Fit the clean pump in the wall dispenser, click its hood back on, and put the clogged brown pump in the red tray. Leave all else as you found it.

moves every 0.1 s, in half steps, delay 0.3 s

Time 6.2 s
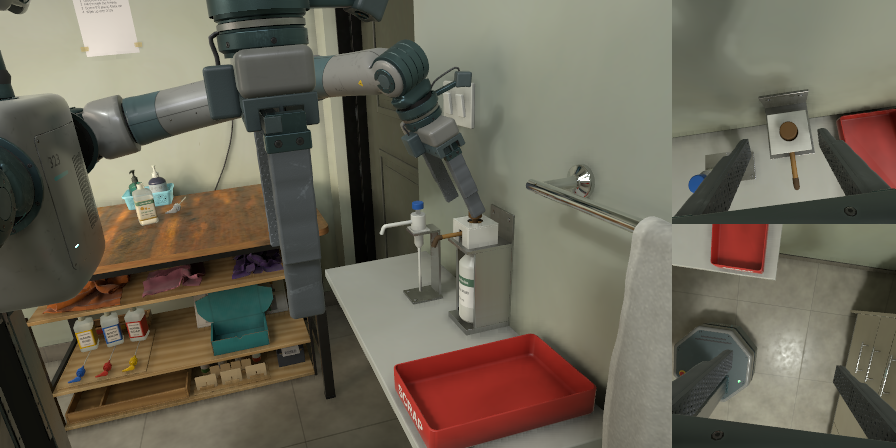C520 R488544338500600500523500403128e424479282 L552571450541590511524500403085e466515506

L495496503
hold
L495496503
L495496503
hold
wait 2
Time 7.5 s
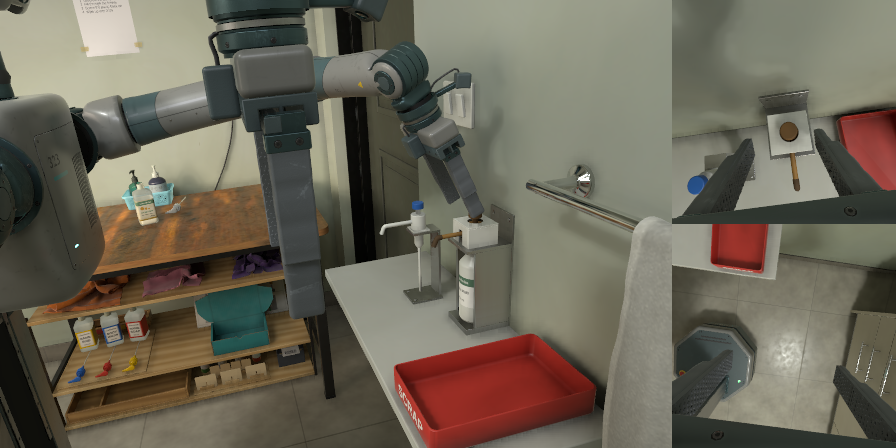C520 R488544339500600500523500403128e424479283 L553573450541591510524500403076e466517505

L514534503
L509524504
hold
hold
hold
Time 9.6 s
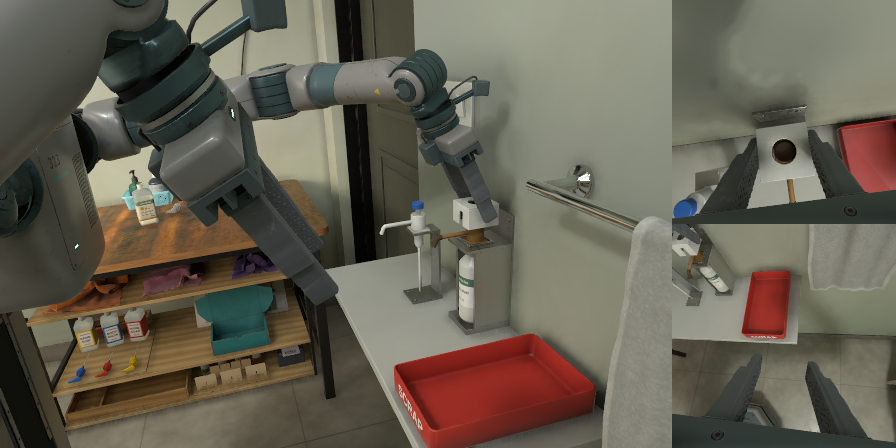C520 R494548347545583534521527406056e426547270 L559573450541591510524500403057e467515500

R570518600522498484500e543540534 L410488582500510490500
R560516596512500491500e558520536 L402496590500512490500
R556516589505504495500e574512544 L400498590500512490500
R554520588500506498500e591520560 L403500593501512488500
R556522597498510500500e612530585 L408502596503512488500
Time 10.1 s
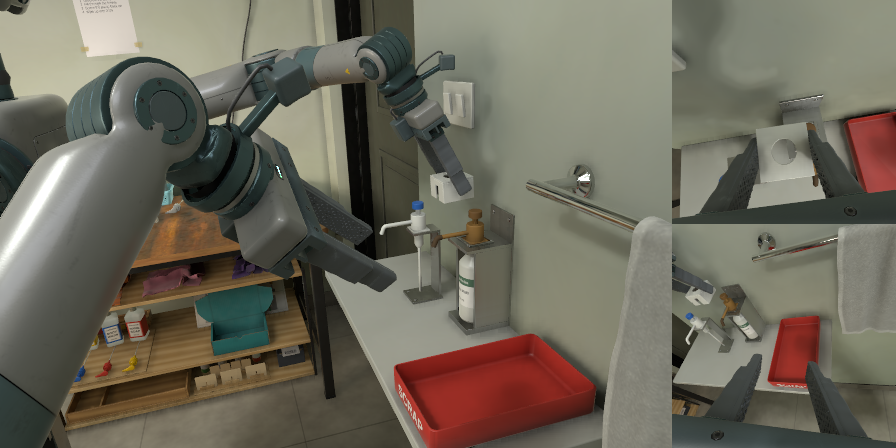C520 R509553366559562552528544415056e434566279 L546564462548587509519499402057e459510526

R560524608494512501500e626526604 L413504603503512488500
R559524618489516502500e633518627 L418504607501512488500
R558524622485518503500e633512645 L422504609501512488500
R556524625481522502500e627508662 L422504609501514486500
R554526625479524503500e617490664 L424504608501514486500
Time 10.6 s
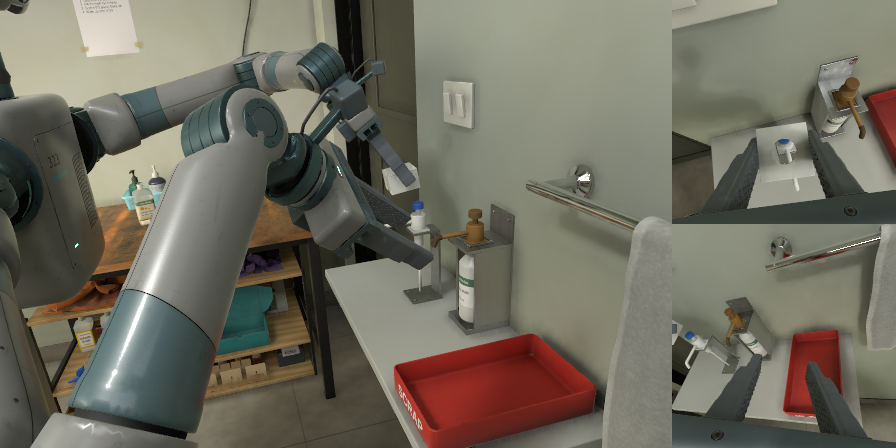C520 R524559390563563546522543412056e458571298 L525564485558581504509499400057e442512555

R550524624477526503500e606448647 L428504601501512488500
R546524623475528502500e595412630 L437502588502510490500
R543524618473530500500e585390630 L452500565502508492500
R540524614473530500500e572388642 L468498542501506494500
R537522607473530500500e557388644 L483500523501502496500
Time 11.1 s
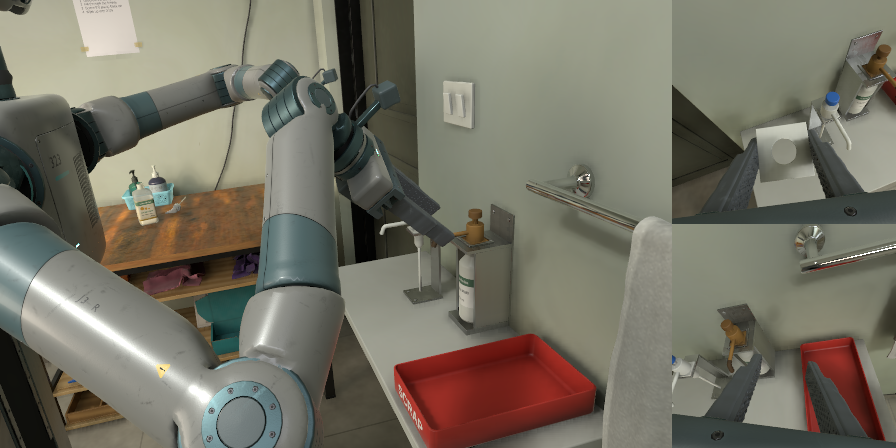C520 R536565418567570524505529404056e484564332 L509566508566575499499499400057e416518578

R535520600475528501500e542392651
R529518591475526501500e526398647
R523516579477524501500e512410636
R517510559484520500500e503432612
R512506540490514500500e498460580
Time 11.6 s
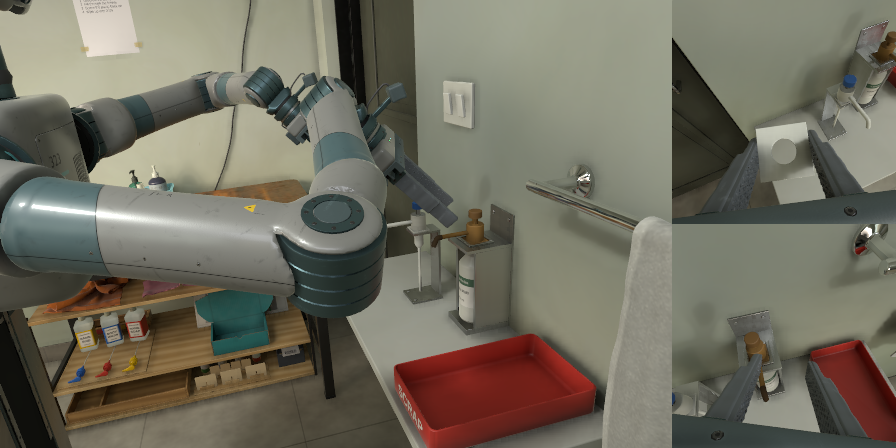C520 R545570443569572494483508402056e496540364 L505566514568573498497500400057e408520583

R506504518e497482542
hold
R498500498
R498498498
R498498500500500500500
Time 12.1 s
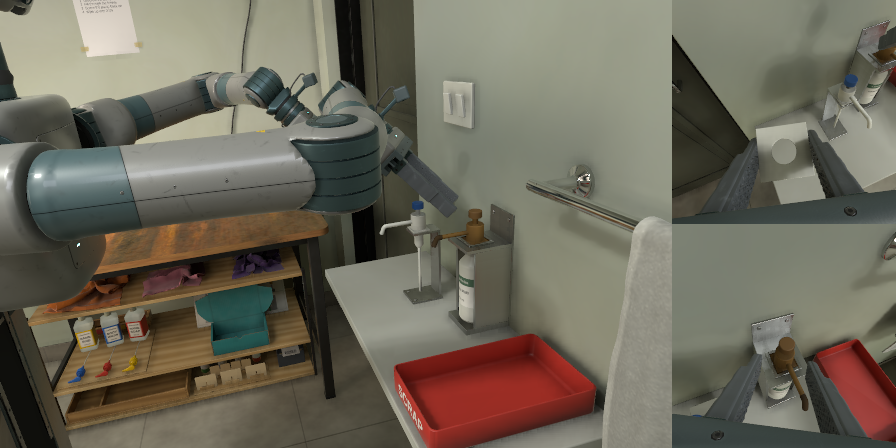C520 R547572452568570481473500404056e496530380 L505566514568573498497500400057e408519583

hold
hold
hold
hold
R497498495 L497496495
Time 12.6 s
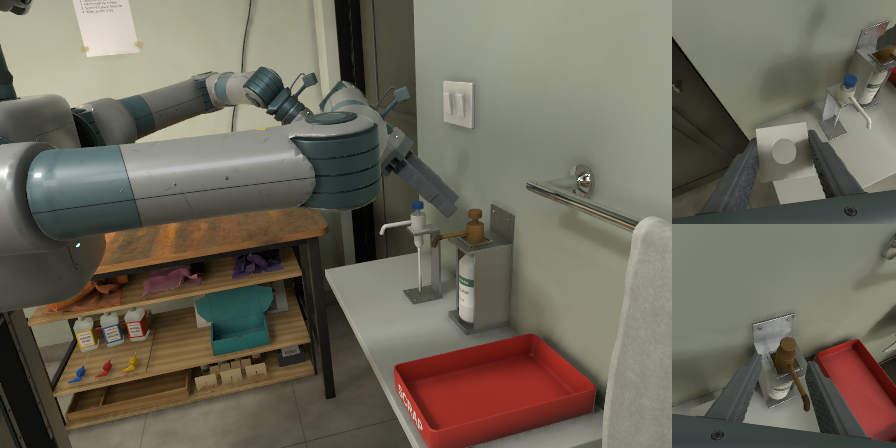C520 R547572453568571481473500404056e496530381 L505566514568573498497500400057e408520583

R497496493 L499498494
L500498492
L499498494
hold
hold
R505506495500500500496e500494500
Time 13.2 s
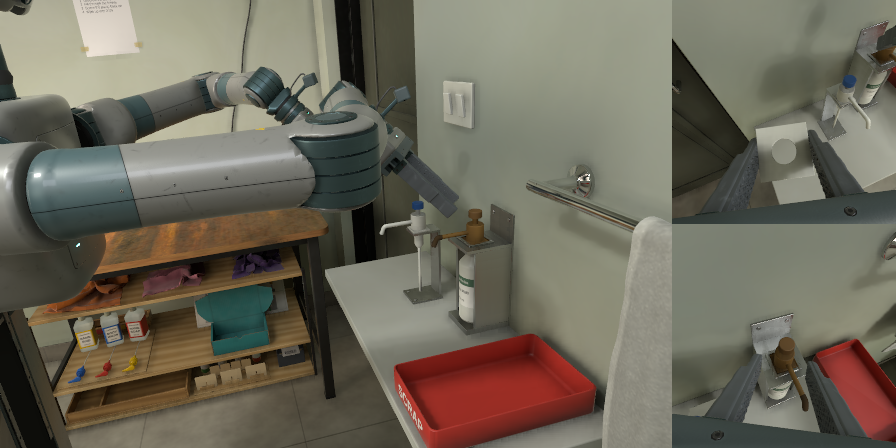C520 R547572452568571481473500404056e496530380 L505566513568573498497500400057e408519583

R514518491e501486496 Le502498498
R530534486e501498496
R538546484e502514492 Le502508500
R543546483502500500500
R538540486
R527528488
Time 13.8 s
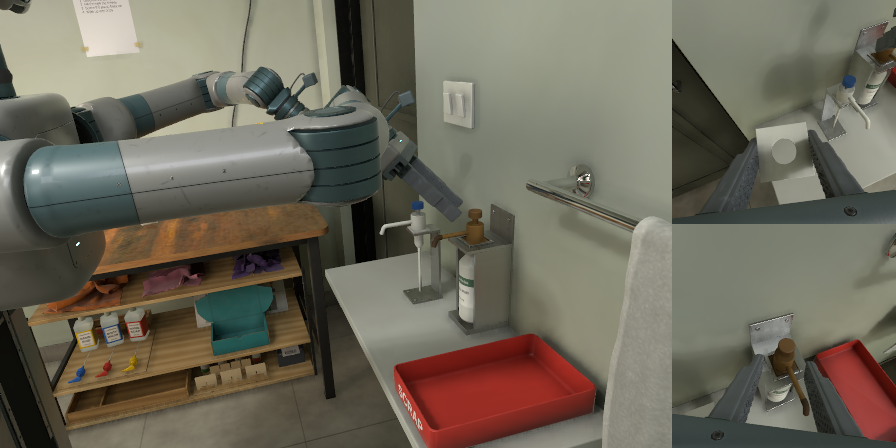C520 R552577451568571480473499404052e496529379 L505566513568573498497500400057e408519583

R516516491
R507508495
hold
hold
hold
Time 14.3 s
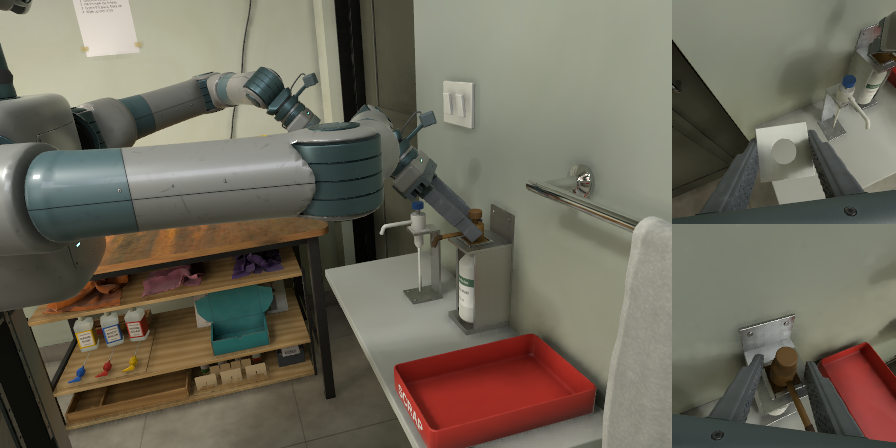C520 R558584449568571481473500404052e497532378 L505566513568573498497500400057e408520583

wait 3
R498496498
hold
hold
R498498498500502500460
R498498498500502500460
R497498497500500500460
R497498497500500500490
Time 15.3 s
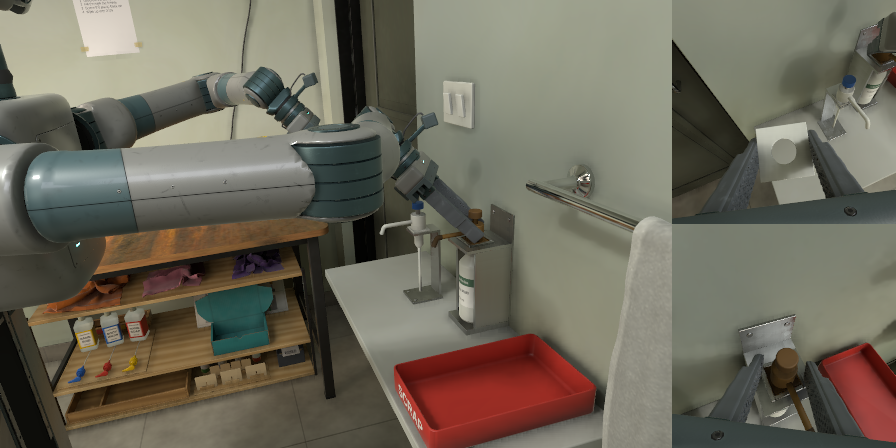C520 R558584449568571481472500404032e497532378 L505566513568573498497500400057e408520583

R498494498500500500490
R498490498500500500490
R498472498
R497448497
R498418498
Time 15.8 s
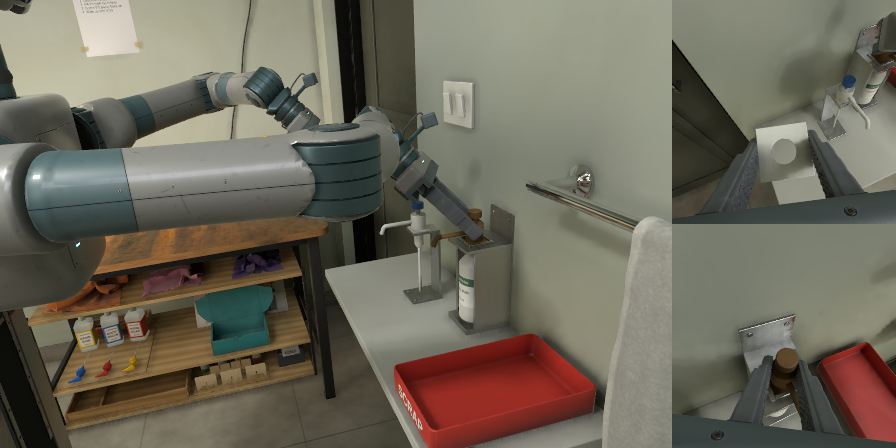C520 R558583449568571480472500404029e497532378 L505566513568573498497500400057e408520583

R498394498
R498378498
R497372497
R495372495e491436510
R494376492502502498500e490438508
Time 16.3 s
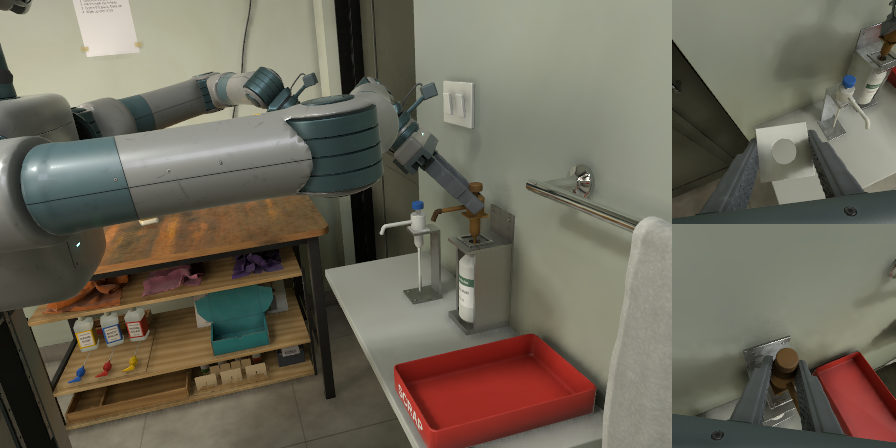C520 R558566449568571481473500404029e496522378 L505566513568573498497500400057e408520583

R481398473507508497500e487430483
R463432446515516495500e484418445
R441470415522524495500e481420412
R426496393528530494500e478432390
R420512383532534495500e478456382
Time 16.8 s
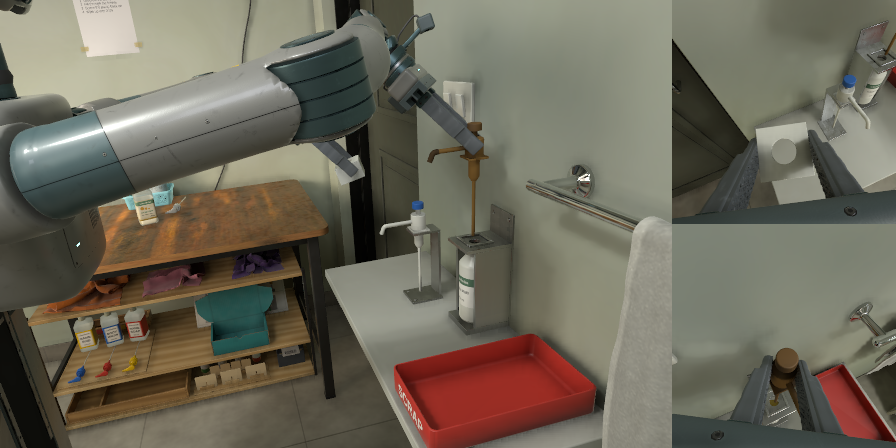C520 R554541444568570481467506406029e494505375 L505566514568573498497500400057e408520583

R418522381534536493500e473464383
R425534389538542494500e479492393
R437548399545548492500e487524403
R452568411553558492500e497556415
R468588423560566487500
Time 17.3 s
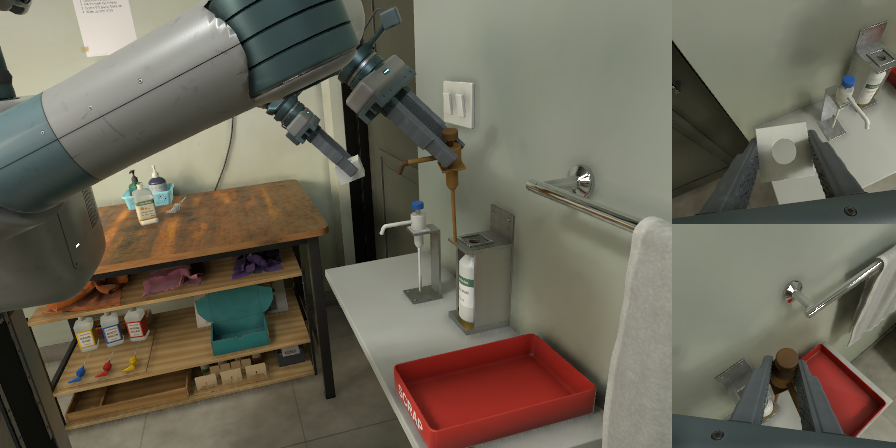C520 R539544421568571481448529420029e488494349 L505566513568573498497500400057e408520583

R478600434565570486500
R481604438567572484500
R481604440569574483500
R483606441569574483500
R483606441569574483500
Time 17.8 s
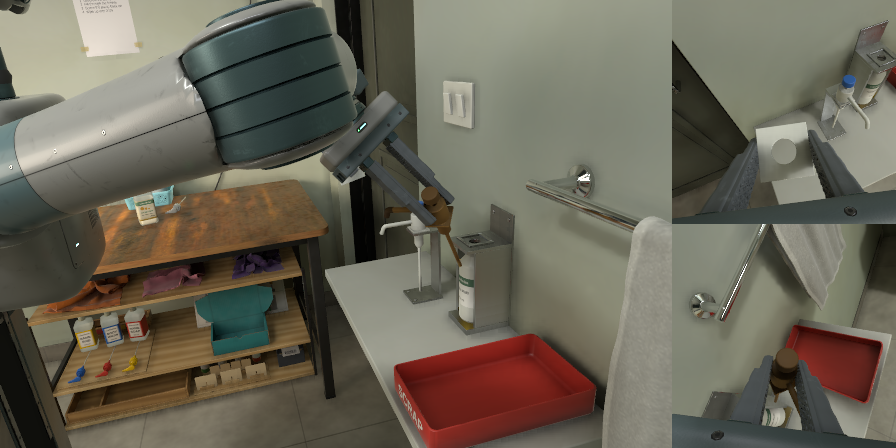C520 R532563405566573482425561473029e488510332 L505566513568573498497500400057e408520583

R485606441569574483500
R485604441569572483500e466596435
R486602444568570483500
R491596449561562485500
R497586458550552489500
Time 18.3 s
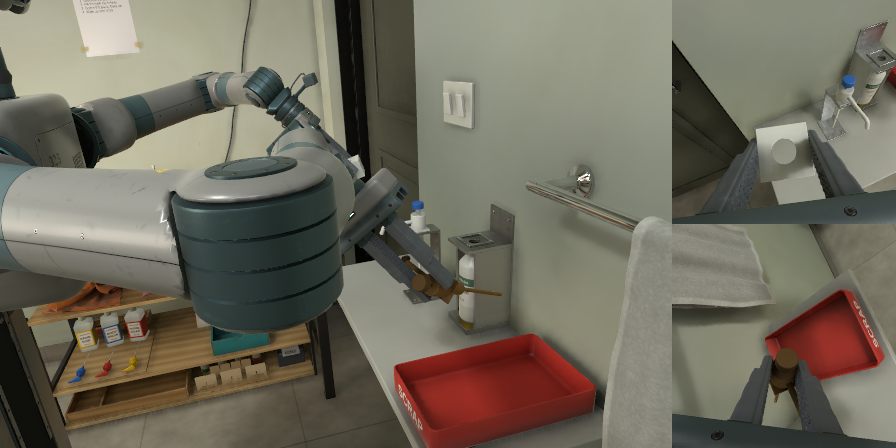C520 R529587392565574484440563549029e483533318 L505566513568573498497500400057e408520583

R507572471535536491500
R516558483520522494500
R520544492
R517530498
R510516500
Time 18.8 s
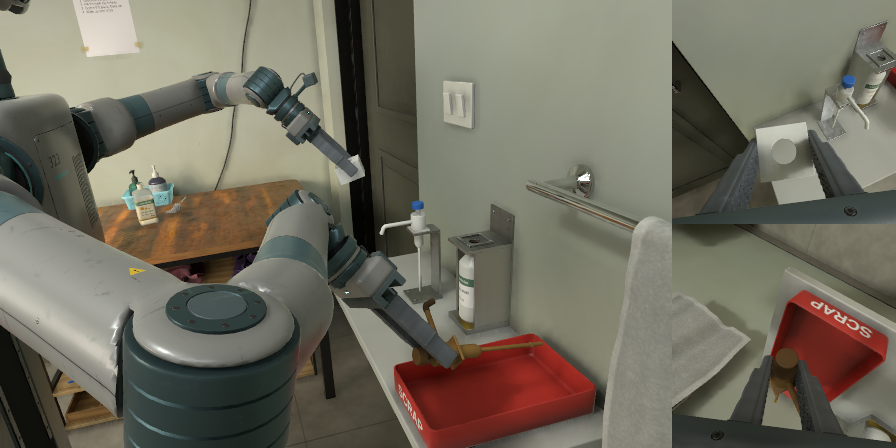C520 R530607383566574486471543585029e476548309 L505566513568573498497500400057e408520583

hold
R498500502502500500500
hold
R498498500
hold
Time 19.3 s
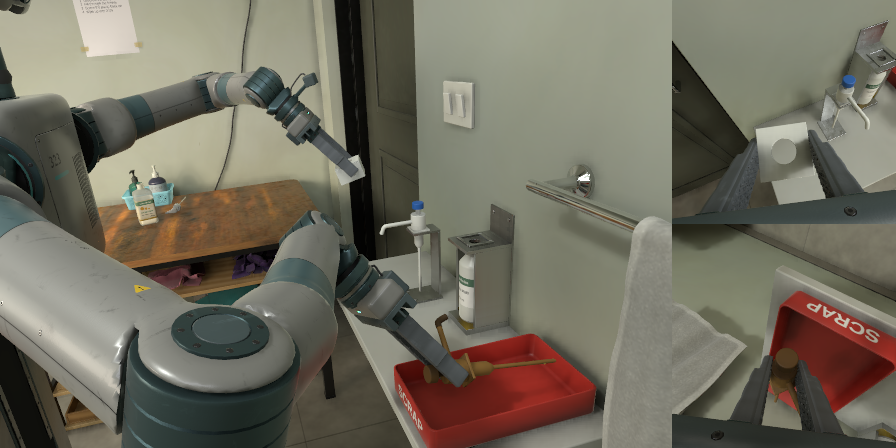C520 R532610383566574486471542586029e475551309 L505566513568573498497500400057e409520583

R502504500
R505516503
R513536505500500498500e505514513
R521554509
R521560509
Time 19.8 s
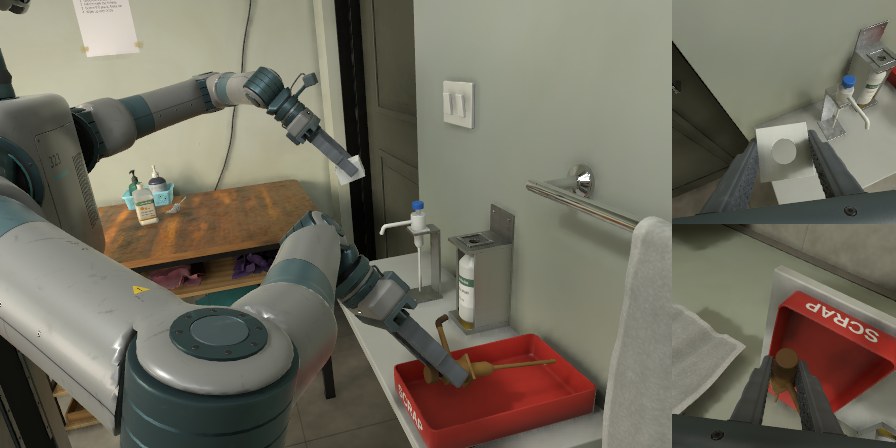C520 R532611383566574486471542586029e475551309 L505566513568573498497500400057e408520583

R515556507
R507542504
R503528503500500498500
R500514500
R498506500
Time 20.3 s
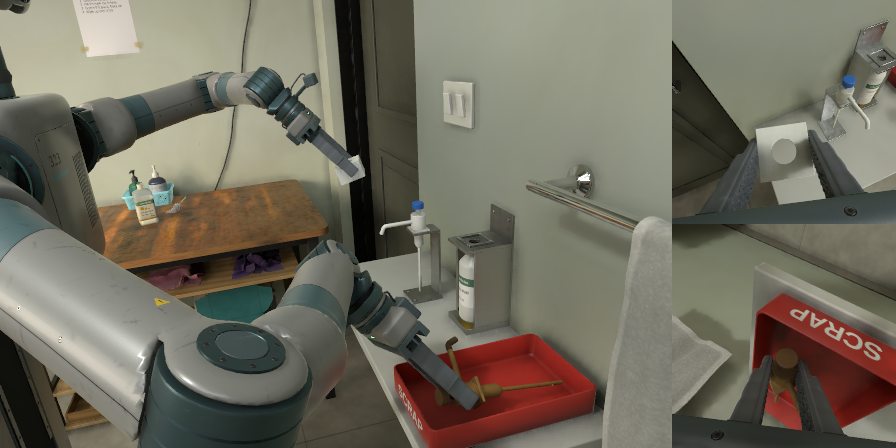C520 R536623385566574486471542586029e476557312 L505566513568573498497500400057e409520583

hold
hold
hold
R498498500500500500517
hold
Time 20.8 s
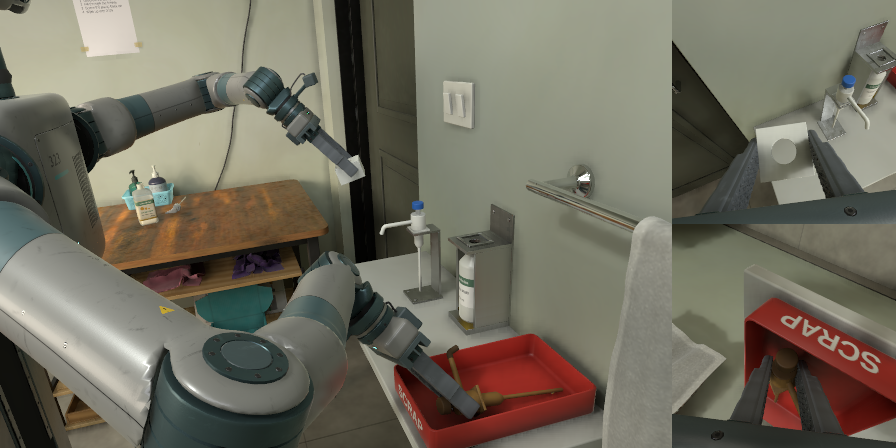C520 R537625385567573486472542586029e476558313 L505566513568573498497500400057e408520583

hold
hold
R496492499
R489482502
R479464503
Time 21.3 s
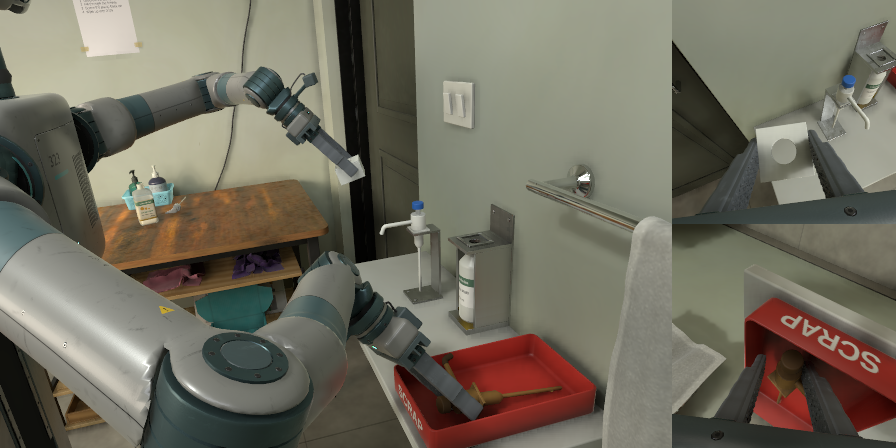C520 R537625385567573486472542586046e476558313 L505566513568573498497500400057e408520583

R468444507
R460426513496494501500e512466503
R460416524487484501500e519456508
R464406539475464501500e526442520
R473398557461444501500
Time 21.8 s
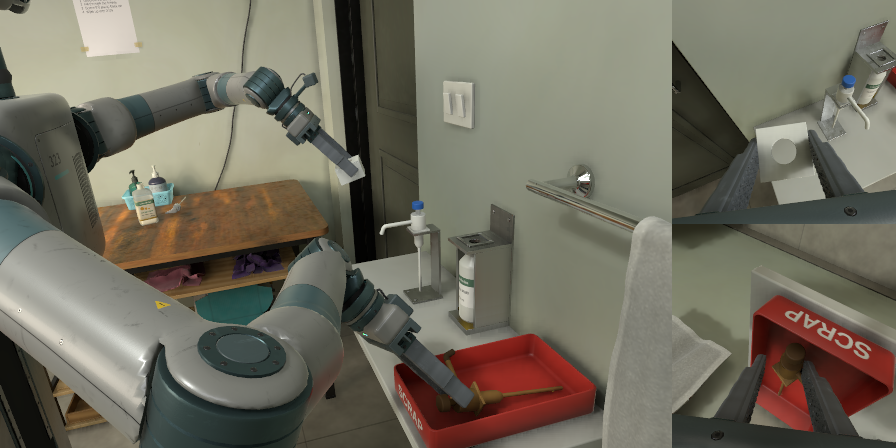C520 R531615387567573486470543585046e476555312 L505566513568573498497500400057e408520583

R478392571450428503500
R480390580444420504500
R479390581440416503500
R481394584440414503500e526390547
R484404589440412503500e521392552
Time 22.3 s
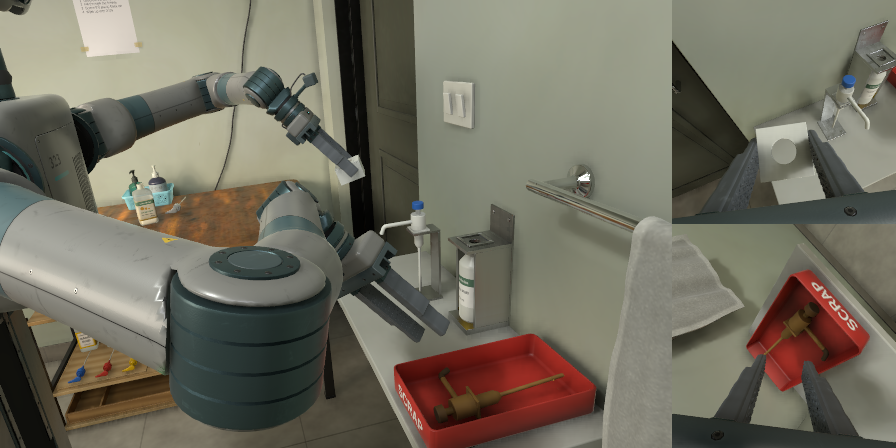C520 R525592401570571495437564544046e483539318 L505566513568573498497500400057e409520583

R488420598439412505500
R492438609439414505500
R496458616440414503500
R501470621440414503500
R503476624442412503500
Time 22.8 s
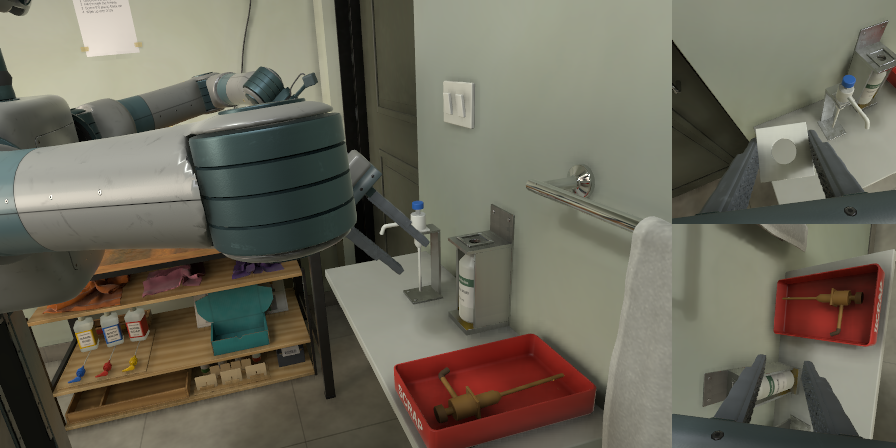C520 R523575420568573507430567473046e488517331 L505566513568573498497500400057e409520583

R503478624442412503500e511440603
R501480623442412503500
R501478621442414503500
R502482617444416504500
R504488608450426503500
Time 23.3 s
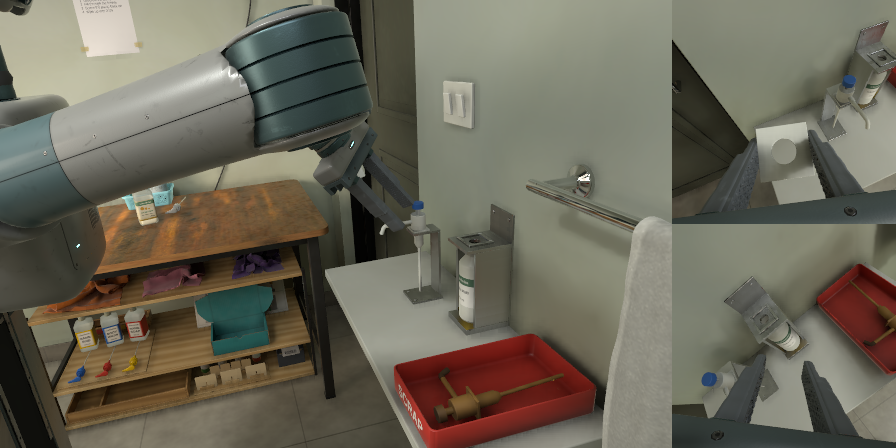C520 R524570447558580514470537412046e492503354 L505566513568573498497500400057e409520583

R507498594461440501500
R509508576473460500500
R513520558486476499500
R513522540
R511520525
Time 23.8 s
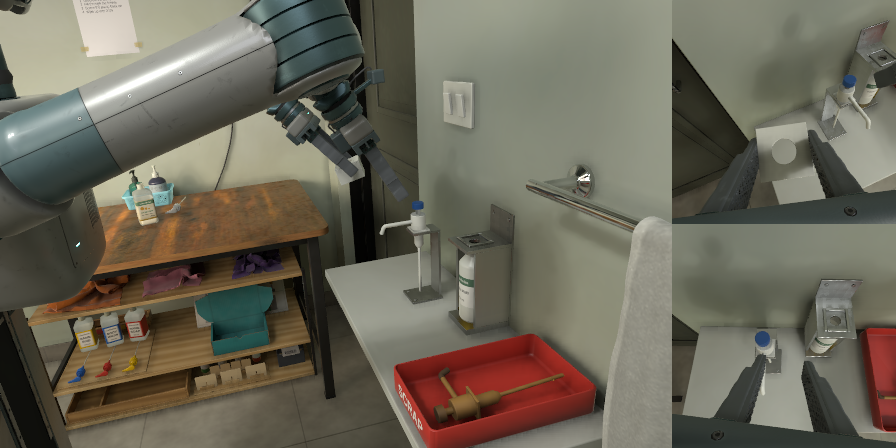C520 R525569471549587511519502402046e491497379 L505566514568573498497500400057e409520583

R507512514
hold
hold
hold
R505510497500500500506
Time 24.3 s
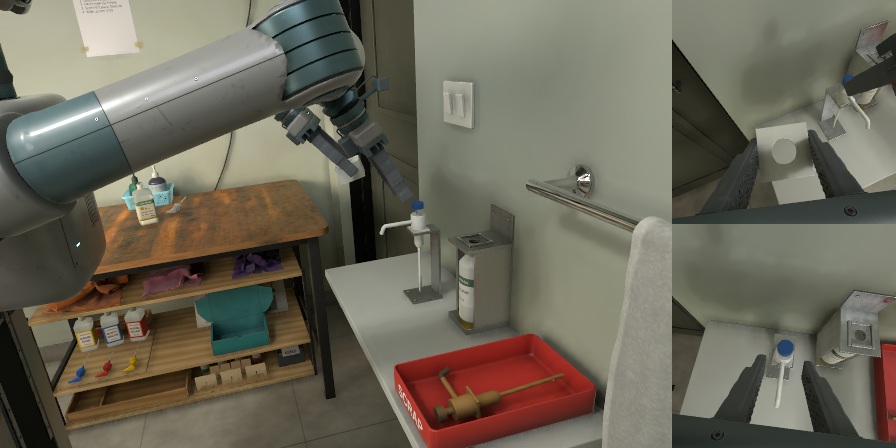C520 R528573477549587511523500403046e491501385 L505566513568573498497500400057e409520583

R513524499
R524546501
R530558505
R532560505
R528552504
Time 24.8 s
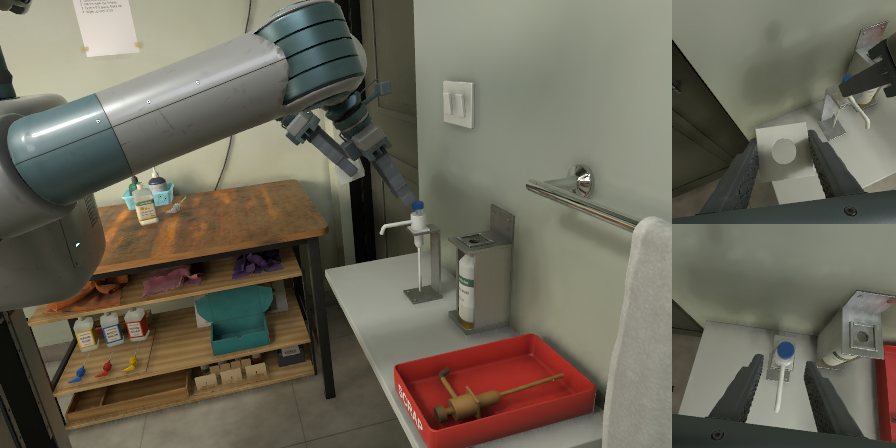C520 R531578478549587511523500403052e492503386 L505566513568573498497500400057e409520583

R520538501
R512524501
R506510499
hold
hold
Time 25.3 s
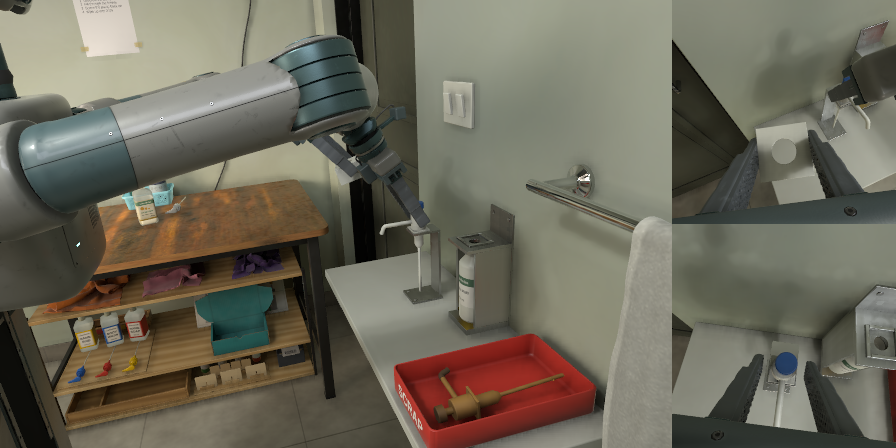C520 R536588479549587511523500403052e493511388 L505566513568573498497500400057e409520583

R498498498
hold
R498498498500500500460
R498498498500500500460
R498498498500500500460
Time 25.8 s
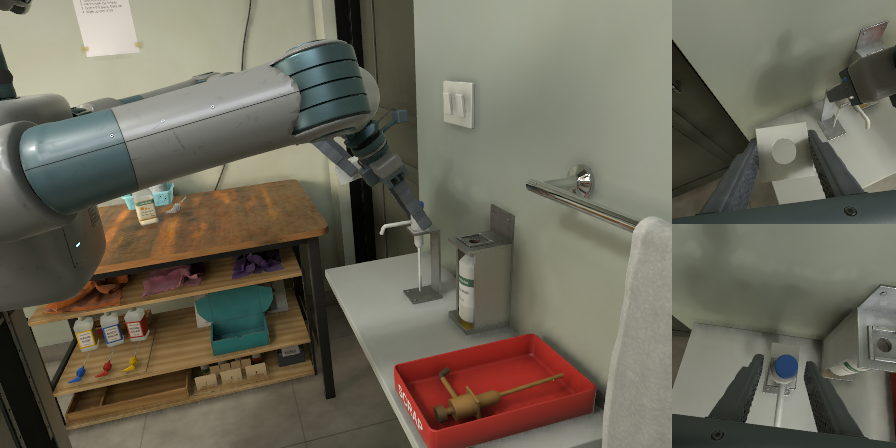C520 R537588479549587511523500403052e494511388 L505566513568573498497500400057e408520583

hold
hold
R497492497
R497484497
R498462498
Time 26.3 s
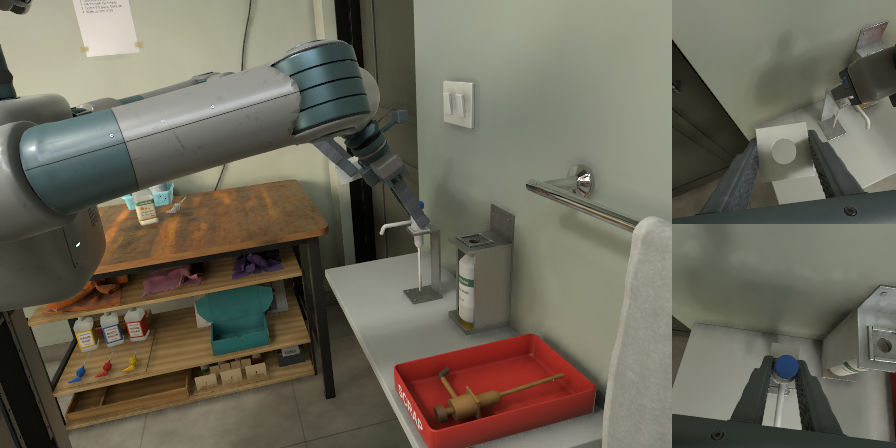C520 R537588479549587511523500403029e493511389 L505566513568573498497500400057e409520583

R498440498
R498412498
R498392498
R498378498
R499376496
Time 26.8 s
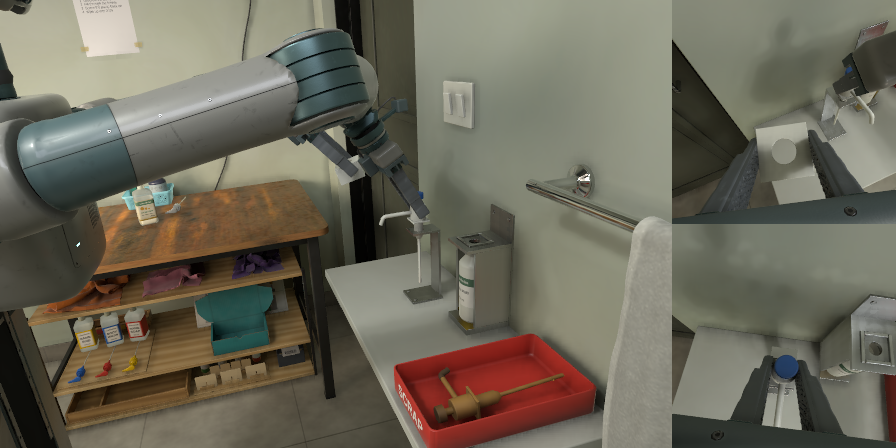C520 R536579479549587511524500403029e493506388 L505566513568573498497500400057e409520583

R497376495
R499380494
R508394483
R520416468
R538450441
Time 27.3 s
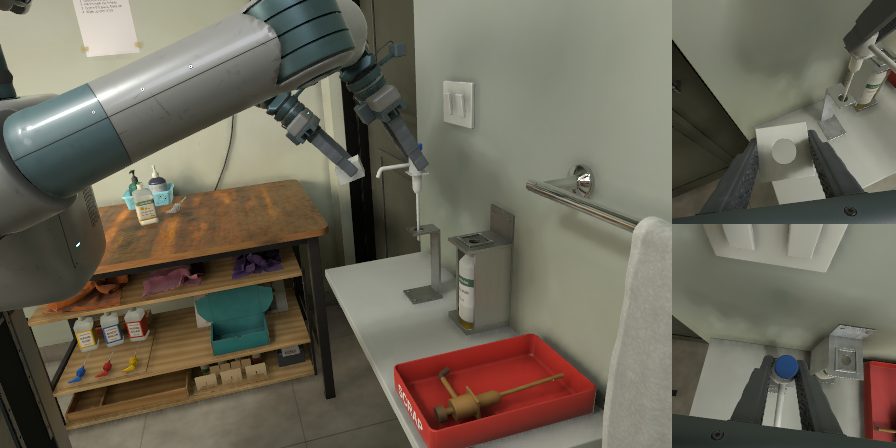C520 R537553479548587511524500403029e488493387 L505566513568573498497500400057e408520583

R553478420
R564498406e510510428
R567502402
R562502407500498500500
R554502418
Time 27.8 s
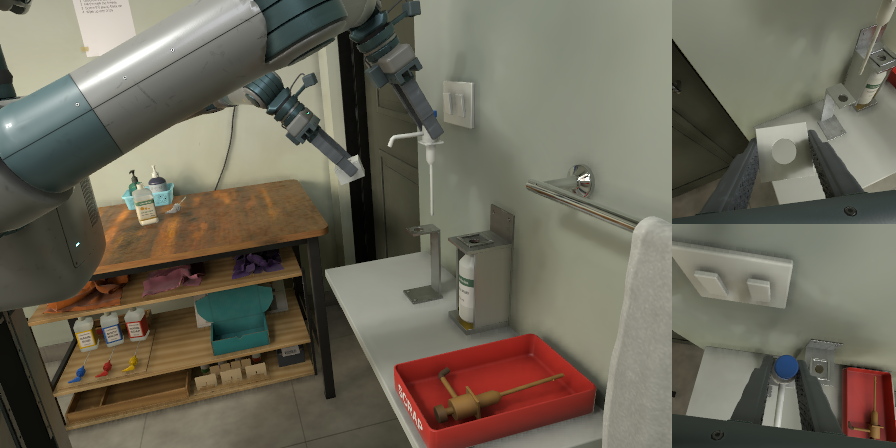C520 R547542464548587512524500403029e488489377 L505566513568573498497500400057e409520583

R539502437
R526500457
R514498476
hold
hold
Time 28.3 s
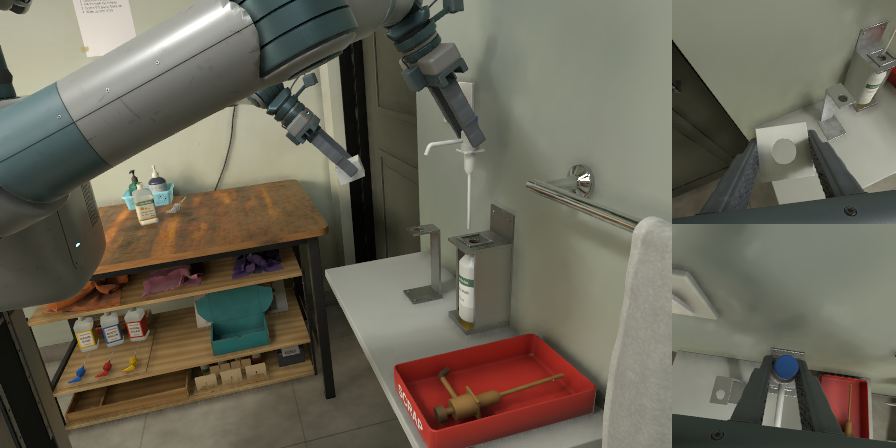C520 R557543450548587512525500403029e489492364 L505566513568573498497500400057e408520583

hold
R498506500
R498516500
R498534500
R498550498
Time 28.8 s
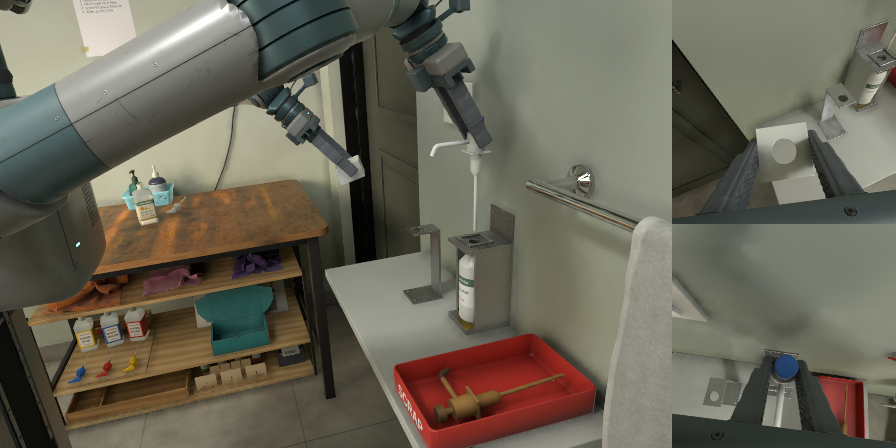C520 R558544449548587512524500403029e490492364 L505566513568573498497500400057e408520583

R498570498
R498582498502502498500
R498592498
R498596498
R498590500
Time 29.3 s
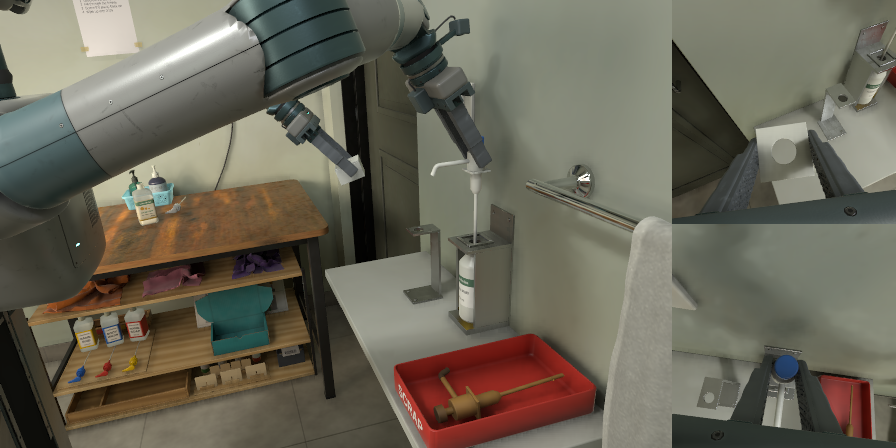C520 R558555450549587512524500403029e492498363 L505566513568573498497500400057e408520583

R498580500
R496568499
R496556499
R497540497
R498530498
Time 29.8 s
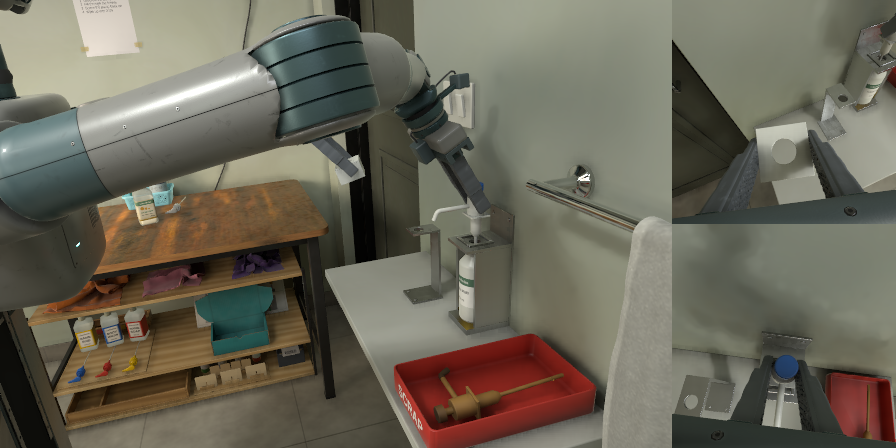C520 R558576450549586512524500403029e494509362 L505566513568573498497500400057e408520583

hold
hold
hold
R497500497
R497502497
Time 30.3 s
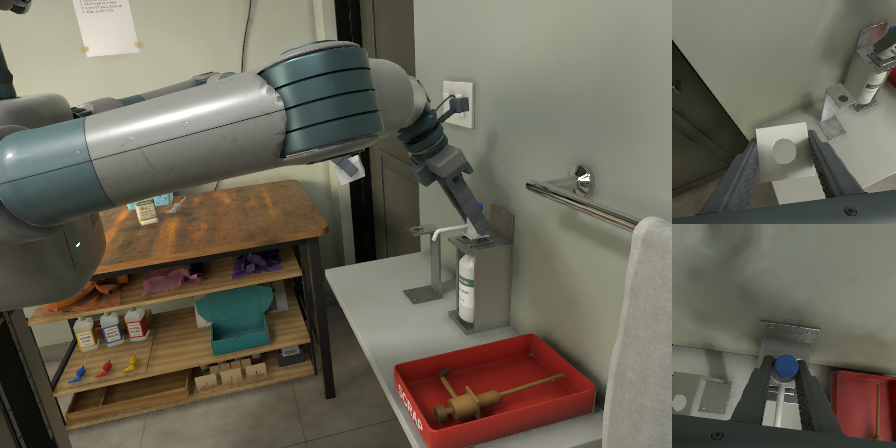C520 R558582450549586512524500403029e495512362 L505566513568573498497500400057e408520583

R497506497e501500506
R498508498
R498508498
R498510498
R498510498
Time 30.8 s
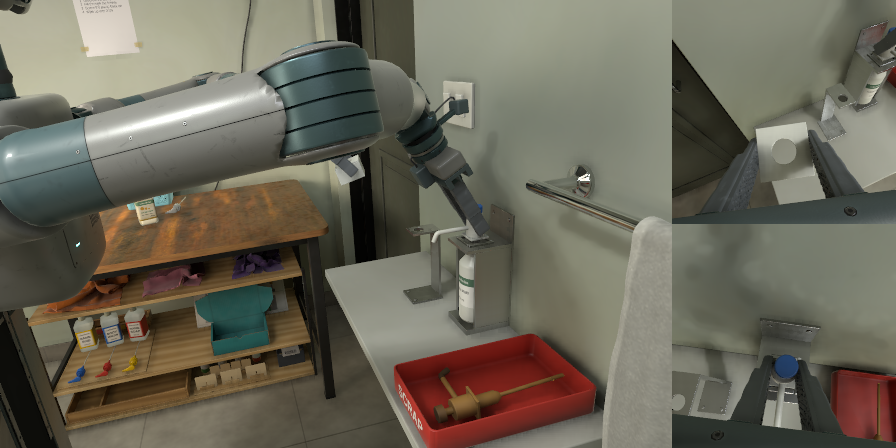C520 R558583450549586512524500403029e495512362 L505566513568573498497500400057e408520583

R498508498
R497504497
hold
hold
hold
